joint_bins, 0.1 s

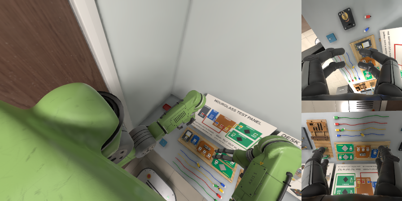R joints -1 -41 94 64 108 162 19, 418 -188 234, 0 0 -100, 0 100 0, 126, tips 18 -74 147, 18 74 147, -18 74 147, -18 -74 147. L joints -13 -27 97 37 129 135 -60, 472 108 202, 0 0 -100, 92 -39 0, 30, tips 18 23 130, 18 -23 131, -18 -23 131, -18 23 131. Torso joints 802. Base. Camera 94 54 832, 48 42 -77, 66 -75 0

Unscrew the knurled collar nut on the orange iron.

129 128 128 128 128 128 128 255 128 128 128 128 128 128 128 128 128 128 128 128 128 128 128 128 128 128 128 62 128 128 128 128 128 128 128 128 128 128 128 128 128 134 141 133
